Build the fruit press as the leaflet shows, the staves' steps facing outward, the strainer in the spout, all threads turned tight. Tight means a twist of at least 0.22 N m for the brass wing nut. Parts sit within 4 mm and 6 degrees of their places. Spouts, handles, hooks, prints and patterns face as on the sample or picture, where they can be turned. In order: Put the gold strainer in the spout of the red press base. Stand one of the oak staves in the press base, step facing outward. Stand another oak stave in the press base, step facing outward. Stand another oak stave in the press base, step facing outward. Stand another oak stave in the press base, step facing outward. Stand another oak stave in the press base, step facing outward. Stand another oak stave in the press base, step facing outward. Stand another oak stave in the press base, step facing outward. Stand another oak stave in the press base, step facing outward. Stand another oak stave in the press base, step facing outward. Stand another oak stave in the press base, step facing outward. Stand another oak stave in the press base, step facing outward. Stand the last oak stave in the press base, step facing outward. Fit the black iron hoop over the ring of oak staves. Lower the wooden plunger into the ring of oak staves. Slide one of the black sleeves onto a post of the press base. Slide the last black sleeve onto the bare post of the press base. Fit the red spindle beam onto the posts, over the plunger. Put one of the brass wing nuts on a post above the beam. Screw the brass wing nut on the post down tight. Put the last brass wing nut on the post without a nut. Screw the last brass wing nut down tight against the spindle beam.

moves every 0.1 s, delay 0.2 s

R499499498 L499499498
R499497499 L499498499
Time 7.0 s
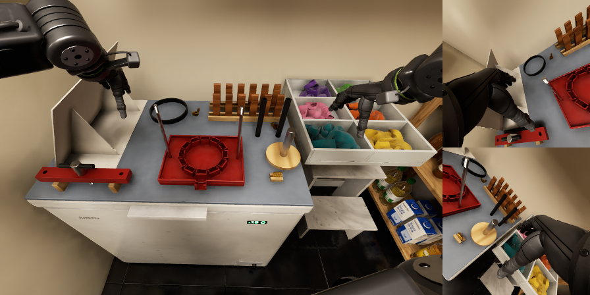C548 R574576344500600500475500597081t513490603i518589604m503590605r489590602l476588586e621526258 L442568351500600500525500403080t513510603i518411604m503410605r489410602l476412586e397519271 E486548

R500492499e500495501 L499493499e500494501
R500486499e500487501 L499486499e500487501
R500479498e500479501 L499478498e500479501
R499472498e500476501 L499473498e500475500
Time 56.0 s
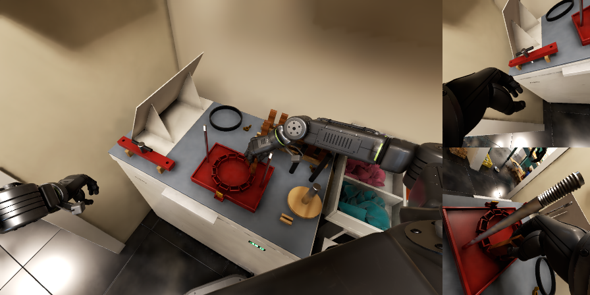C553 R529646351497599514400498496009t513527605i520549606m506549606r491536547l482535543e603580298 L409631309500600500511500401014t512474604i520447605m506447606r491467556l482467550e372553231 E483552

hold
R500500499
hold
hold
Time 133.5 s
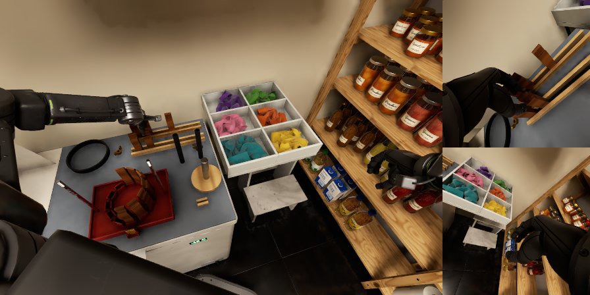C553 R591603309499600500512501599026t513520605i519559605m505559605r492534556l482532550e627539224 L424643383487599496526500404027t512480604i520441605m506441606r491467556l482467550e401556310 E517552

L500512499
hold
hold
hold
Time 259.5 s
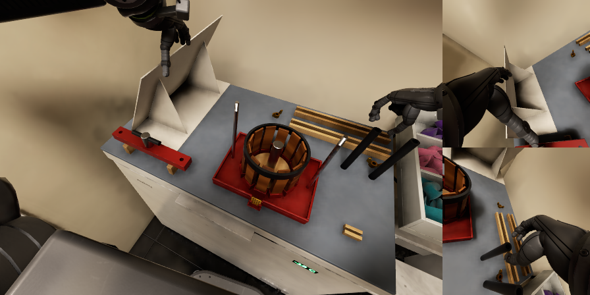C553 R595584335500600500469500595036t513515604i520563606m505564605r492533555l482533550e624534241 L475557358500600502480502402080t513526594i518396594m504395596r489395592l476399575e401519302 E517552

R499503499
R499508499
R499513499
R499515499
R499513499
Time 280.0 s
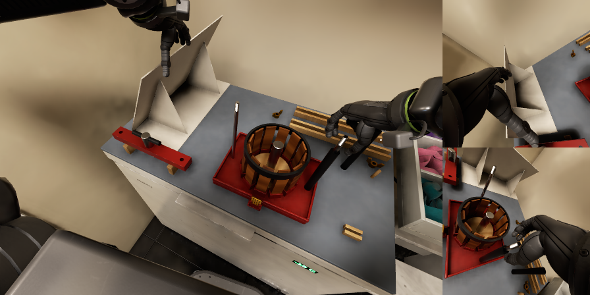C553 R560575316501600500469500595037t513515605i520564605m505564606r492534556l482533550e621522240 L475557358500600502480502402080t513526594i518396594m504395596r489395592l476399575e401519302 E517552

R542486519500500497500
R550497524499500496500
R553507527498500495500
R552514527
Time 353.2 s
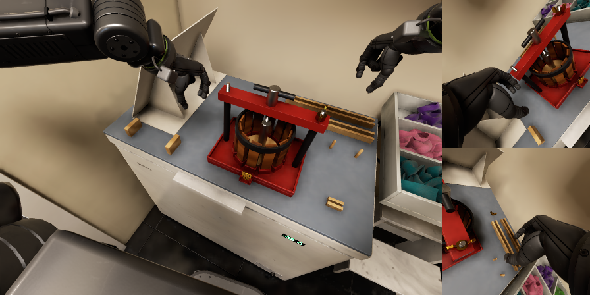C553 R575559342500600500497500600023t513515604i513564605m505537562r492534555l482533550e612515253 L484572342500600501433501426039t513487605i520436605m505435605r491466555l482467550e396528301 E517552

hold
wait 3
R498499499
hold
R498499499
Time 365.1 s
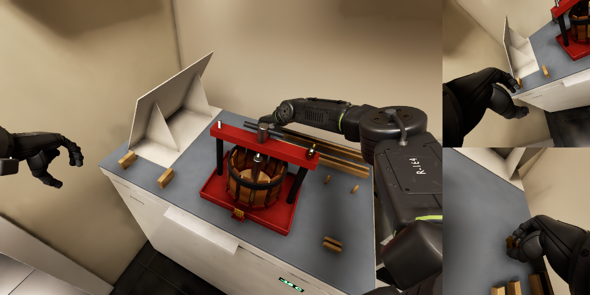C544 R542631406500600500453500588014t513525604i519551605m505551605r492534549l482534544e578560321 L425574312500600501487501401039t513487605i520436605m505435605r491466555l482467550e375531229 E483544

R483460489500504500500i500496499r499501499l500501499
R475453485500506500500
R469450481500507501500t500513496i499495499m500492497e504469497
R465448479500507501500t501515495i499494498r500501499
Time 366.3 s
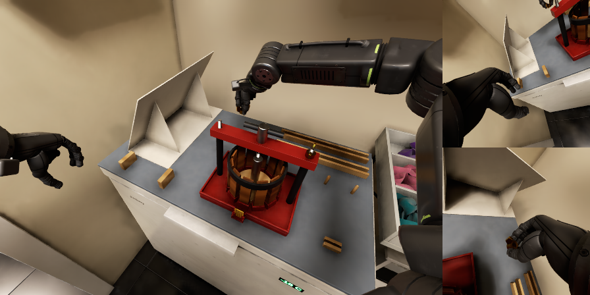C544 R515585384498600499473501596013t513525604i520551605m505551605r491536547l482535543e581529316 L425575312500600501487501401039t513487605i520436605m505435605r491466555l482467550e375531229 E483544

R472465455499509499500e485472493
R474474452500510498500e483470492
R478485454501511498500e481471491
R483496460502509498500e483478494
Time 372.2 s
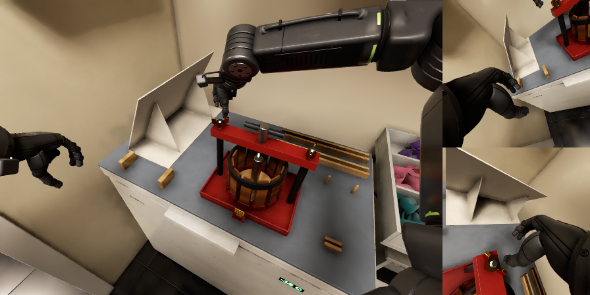C544 R500575368501600501473500596042t512512605i520567605m506566605r492534554l481534549e575517314 L425575312500600501487501401039t513487605i520436605m505435605r491466555l482467550e375531229 E483544

R502500476500492500500
R492500476500493500500
R483499480500493500500e492495502
R476499489499492500500t501497500e483495506
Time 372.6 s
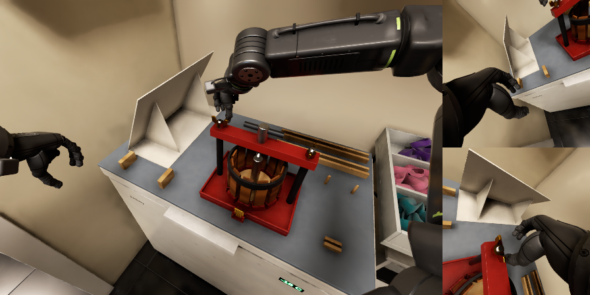C544 R501575361500600501463499593040t512514605i520567605m506567605r492534555l482533550e580518311 L425575312500600501487501401039t513487605i520436605m505435605r491466555l482467550e375531229 E483544

R473499497499492500500t502497500e479497508
R476500507500492500500t503498500e480501509
R481500515500492500500t504500500
R490499521501492500500t504502500
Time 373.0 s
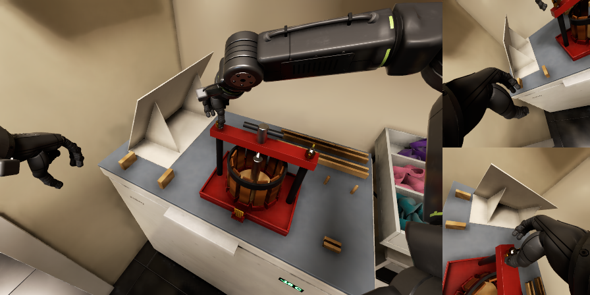C544 R494575357500600500455500589043t510511604i520567605m506567605r492534555l482533550e576517313 L425575312500600501487501401039t513487605i520436605m505435605r491466555l482467550e375531229 E483544

R499500523500492501500
R509499521500493501500t502505500
R518500516500493501500t500506499
R523500507501492500500t498506499
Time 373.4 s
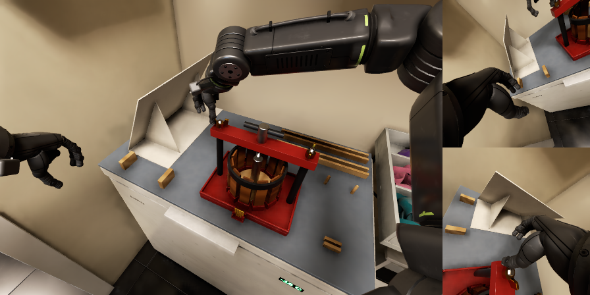C544 R490575364500600500446500584047t515507605i520567605m506567605r492534555l482533550e572519316 L425575312500600501487501401039t513487605i520436605m505435605r491466555l482467550e375531229 E483544

R525500497501492500500t496505500
R522500487500492500500t495502500
R517500480500492500500t495500500e521502490
R508500474500492500500t496497500
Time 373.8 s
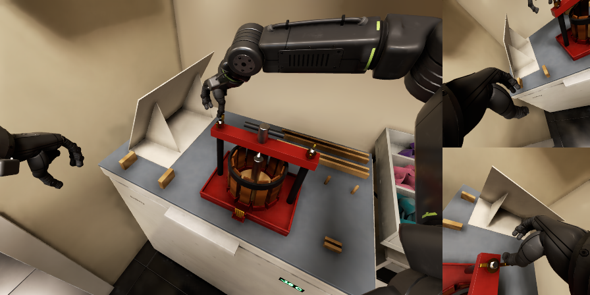C544 R496575367500600501438500579039t516515604i520567605m506567605r492534555l482533550e578523315 L425575312500600501487501401039t513487605i520436605m505435605r491466555l482467550e375531229 E483544

R499500473500492500500t497495501
R488500475500492500500t499494501
R480499481500492500500t501494501
R475499490500492500500
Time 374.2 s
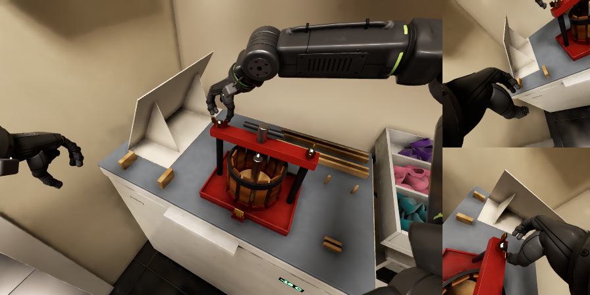C544 R499575359500600501431499572037t510516604i520567605m506567605r492534555l482533550e584523312 L425575312500600501487501401039t513487605i520436605m505435605r491466555l482467550e375531229 E483544

R474499499499492500500t504497500
R477500509500492500500
R482500516500492500500t505502500
R492500520500492500500t504505500
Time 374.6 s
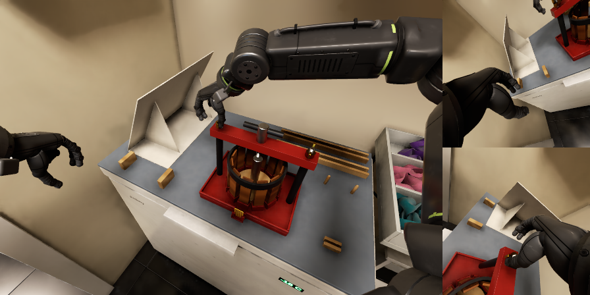C544 R492575356500600501424500565046t509508604i520567605m506567605r492534555l482533550e580523314 L425575312500600501487501401039t513487605i520436605m505435605r491466555l482467550e375531229 E483544

R502499522500492501500t503507500e494508506
R512499519500493501500t501508500
R519499514501493501500t498507500
R523500503501492500500
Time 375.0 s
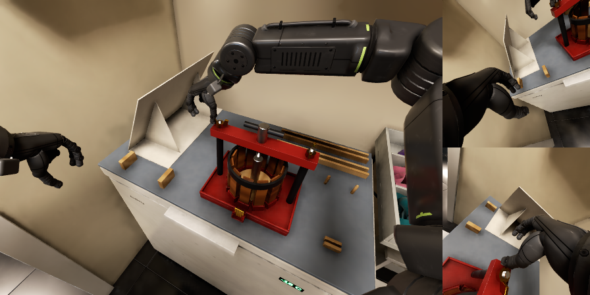C544 R488575362500600500418500557046t516508604i520567605m506567605r492534555l482533550e575525318 L425575312500600501487501401039t513487605i520436605m505435605r491466555l482467550e375531229 E483544

R523500495501492500500t495502500
R517500492t495499500
Rt495497500
Rt497495500
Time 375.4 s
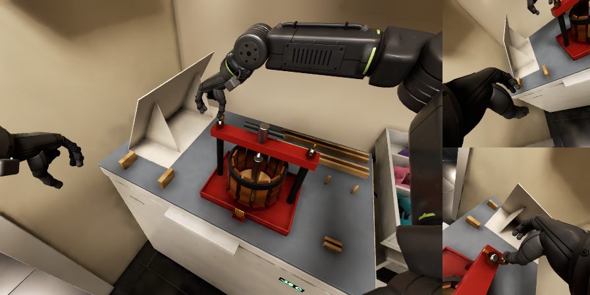C544 R494575365500600501413500549037t516517604i520567605m506567605r492534555l482533550e580528316 L425575312500600501487501401039t513487605i520436605m505435605r491466555l482467550e375531229 E483544

Rt498494500
Rt499494500
Rt500494500
Rt501494500
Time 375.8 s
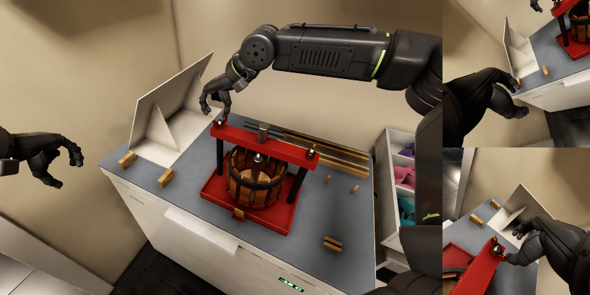C544 R496575364500600501412499547038t511516604i520567605m506567605r492534555l482533550e582529316 L425575312500600501487501401039t513487605i520436605m505435605r491466555l482467550e375531229 E483544

R504500494499498500500
R507500486499495500500
R507500478499493500500t502496500
R501499474499492500500t502497501
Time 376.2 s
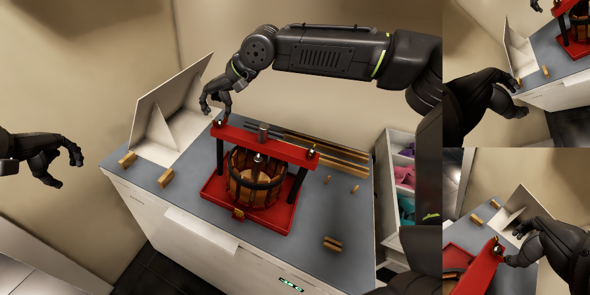C544 R496575363500600501412500547042t511512604i520567605m506567605r492534555l482533550e582529315 L425575312500600501487501401039t513487605i520436605m505435605r491466555l482467550e375531229 E483544

R492499474499492500500
R483499479500492500500t503499501
R477500487500492500500t504501500e483497508
R474499496500492500500t503504500e478497510
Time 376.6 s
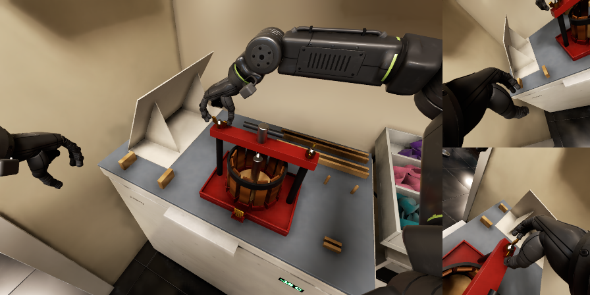C544 R497575355500600500408500538046t510508605i520567605m506567605r492534555l482533550e585530314 L425575312500600501487501401039t513487605i520436605m505435605r491466555l482467550e375531229 E483544

R476500506500492500500t501506500e476499511
R482500514500492500500t499506500
R491500519500492500500t499503499
R501499521500492501500
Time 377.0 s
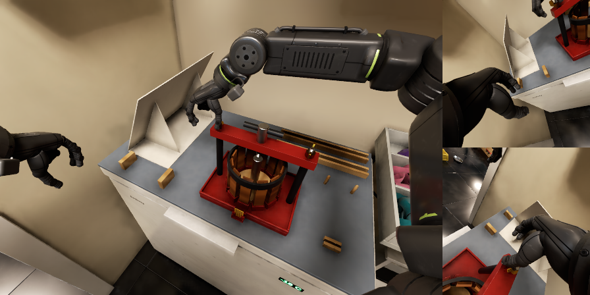C544 R488575353500600500404500529044t514509605i520567605m506567605r492534555l482533550e579529317 L425575312500600501487501401039t513487605i520436605m505435605r491466555l482467550e375531229 E483544

R510500519500492501500t499500500
R518500514500493501500
R523500506500493500500
R526500497501492500500t498498500
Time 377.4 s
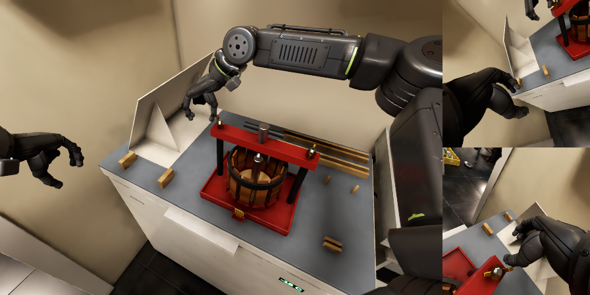C544 R487575360500600499402500519041t513512604i520567605m506567605r492534555l482533550e574532320 L425575312500600501487501401039t513487605i520436605m505435605r491466555l482467550e375531229 E483544

R524500488500492500500t497497500
R519500480500492500500t498496500
R510499475500492500500t499495500e512499494
R500499472500492500500t501495500
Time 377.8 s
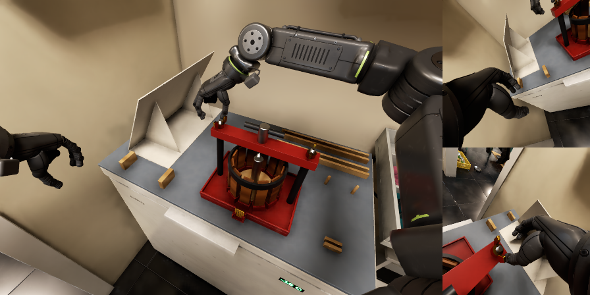C544 R495576361500600500400500510039t512515604i520567605m506567605r492534555l482533550e580535319 L425575312500600501487501401039t513487605i520436605m505435605r491466555l482467550e375531229 E483544

R490499474500492500500
R482499479500492500500t503498500
R477500488499492500500t504500500
R475500498499492500500t505502500
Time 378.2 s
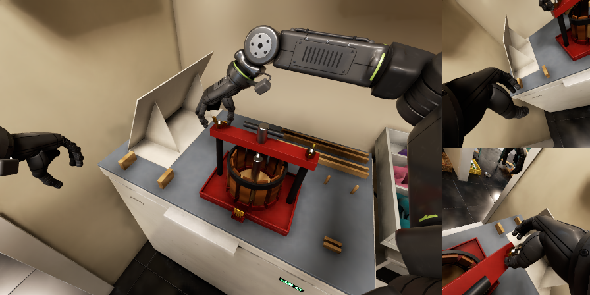C544 R496575352500600500400500500044t509510604i520567605m506567605r492534555l482533550e583535317 L425575312500600501487501401039t513487605i520436605m505435605r491466555l482467550e375531229 E483544

R478500507500493500500t504504500
R483499515500492500500t502506500
R493499520500492500500t500507500
R502500522500492501500t498507500
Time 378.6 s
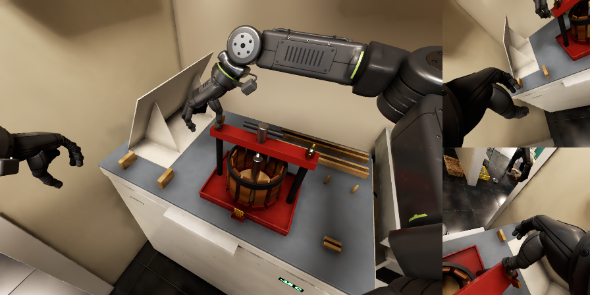C544 R488576351500600499400500490048t514506604i520567605m506567605r492534555l482533550e575535320 L425575312500600501487501401039t513487605i520436605m505435605r491466555l482467550e375531229 E483544

R512500519501492501500t497506500e493504503
R520501514501492500500t496503500
R525500505501492500500t495500500
R527500495500492500500t495497500
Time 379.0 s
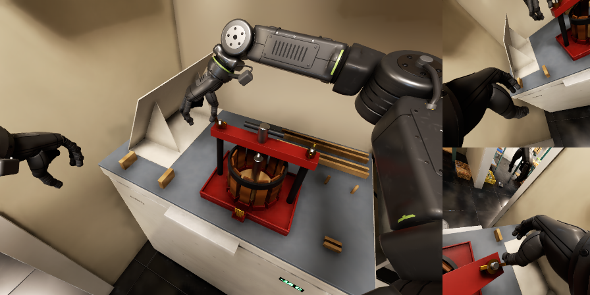C544 R487576358500600499402500480039t516515604i520567605m506567605r492534555l482533550e570537323 L425575312500600501487501401039t513487605i520436605m505435605r491466555l482467550e375531229 E483544

R523500486500493500500t497495501
R515499478500493500500t499494501
R508499478500494500500t501494501
R503499485500496500500t502495500
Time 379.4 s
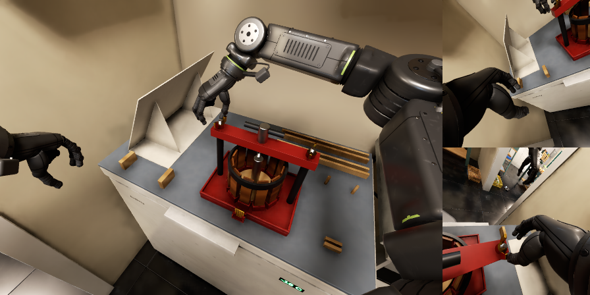C544 R495576358500600500404500471037t510517604i520567605m506567605r492534555l482533550e575539321 L425575312500600501487501401039t513487605i520436605m505435605r491466555l482467550e375531229 E483544

Rt504496500
Rt505498500
Rt505500500
Rt505501500
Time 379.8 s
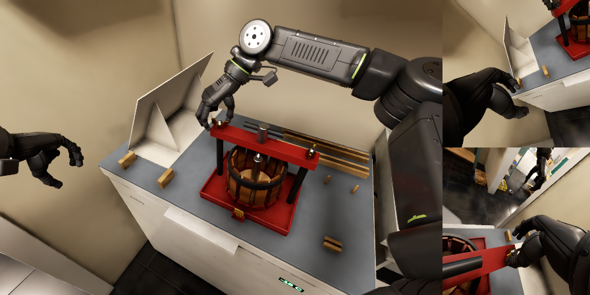C544 R497576353500600500406500466044t509510604i520567605m506567605r492534555l482533550e578539320 L425575312500600501487501401039t513487605i520436605m505435605r491466555l482467550e375531229 E483544

Rt505502500
R501499499500499500500t503500500i500497500m500497500
R501499502500497500500t501500500i500491500m500492500
R501499504500495500500t501505500i500499500m499499500
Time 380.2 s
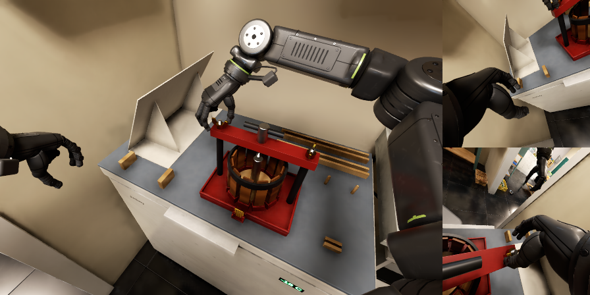C544 R497576352500600500406500465044t512509604i520567605m506567605r492534555l482533550e578539320 L425575312500600501487501401039t513487605i520436605m505435605r491466555l482467550e375531229 E483544

R502499505500494501500t501519498i499494499m499495499r500500499l500500499
R504500503500494500500t502532492i498488497m499489496r500500497l500500498
R505500502500496500500t500499500i500498500m500498500r500500501l500500501
R504500500500499500500i501500502m501499502l500500501
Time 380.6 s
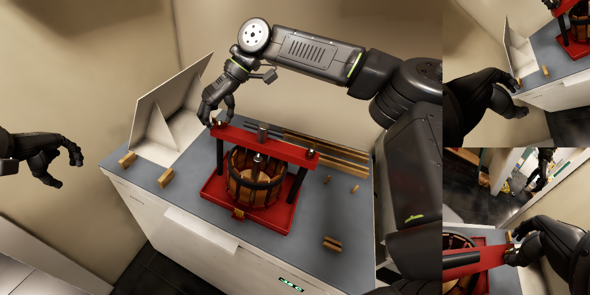C544 R497575354500600500408500461033t513516604i520561605m505562605r492534555l482533550e576539321 L425575312500600501487501401039t513487605i520436605m505435605r491466555l482467550e375531229 E483544

R502499499500503500500t501506499i500499500m500499501r500500501l501500500
R502499499500507500500t502526491i499489496m500490496r500500497l500500498e504496498
R501499499500512500500t504535485i498484494m499485493r500500497l501500498
R500500499500517500500t501500501i500500501m500500501r500500501l500500501
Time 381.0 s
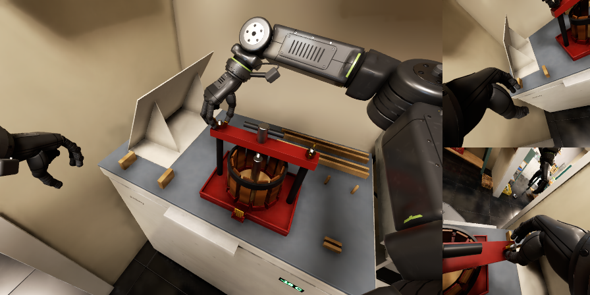C544 R499576355500600499409500459023t513521604i520556605m505556605r492534556l482533550e576540321 L425575312500600501487501401039t513487605i520436605m505435605r491466555l482467550e375531229 E483544

R498499498501520500500t499487504i501510504m500506504r500500502
R497499498500521500500t499484504i502513504m501507504
R499499498500521500500i501506501r500500501
R500499499500521500500t500498500m500501500
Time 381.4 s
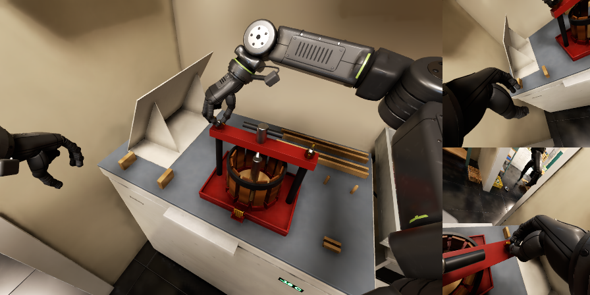C544 R498576355500600499403500476009t513530603i519551604m505553604r492534555l482533549e579538319 L425575312500600501487501401039t513487605i520436605m505435605r491466555l482467550e375531229 E483544

R501499499500521500500t500502500i500499500e509490493
R500499499500521500500
R500499499500521500500
R500499499501521500500
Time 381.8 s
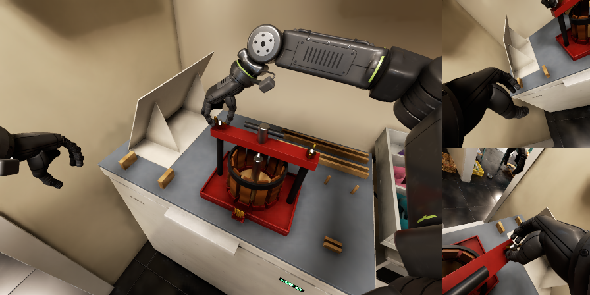C544 R498576355500600499400500502023t513521605i520557605m505557606r492534556l482533550e584536317 L425575312500600501487501401039t513487605i520436605m505435605r491466555l482467550e375531229 E483544

R500499499500521500500
R500500499500521500500
R500499499500521500500t501501499m500499499
R500499499501521500500t501502499e499487496
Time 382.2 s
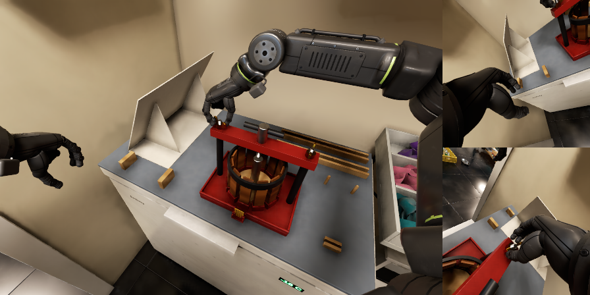C544 R498576355500600500404500528023t512521605i520556605m505557606r492534556l482533550e586533315 L425575312500600501487501401039t513487605i520436605m505435605r491466555l482467550e375531229 E483544

R500499499500521500500m500498499
R500499499500521500500
R500499499500521500500t501502500
R500499500500522500500t502502500
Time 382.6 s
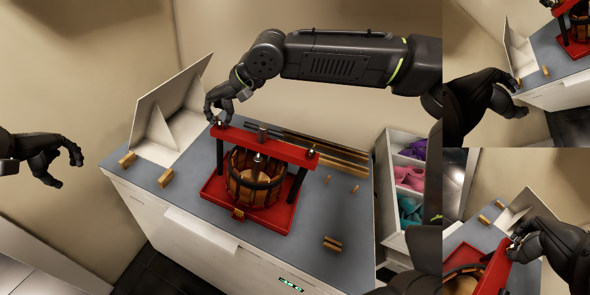C544 R498576355500600500414500552022t512522604i520556605m506557605r492534556l482533550e587529313 L425575312500600501487501401039t513487605i520436605m505435605r491466555l482467550e375531229 E483544

R500499500500522500500
R500499500500521500500e491488500
R500499499501521500500m499498500
R500499499501521500500
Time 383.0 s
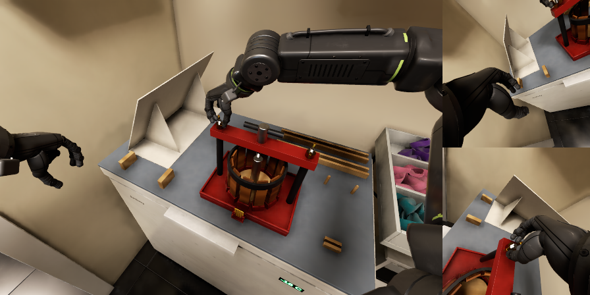C544 R498576355500600499431501572022t513522604i520556605m506557605r492534556l482533550e585525313 L425575312500600501487501401039t513487605i520436605m505435605r491466555l482467550e375531229 E483544

R500499499500521500500
R501500500500520500500m500497499
R501499499500513500500
R501499499t501502500
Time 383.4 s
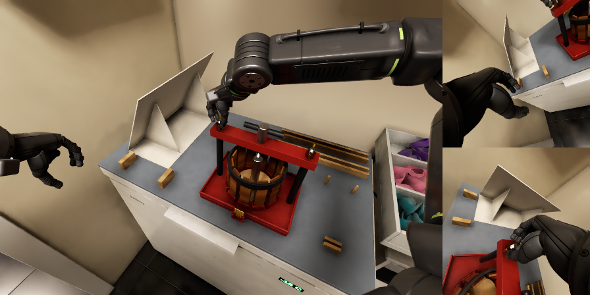C544 R498576355500600500452500588022t513522604i520556605m505557606r492534556l482533550e582522313 L425575312500600501487501401039t513487605i520436605m505435605r491466555l482467550e375531229 E483544

Rm500498499
hold
hold
R500500499500506500500
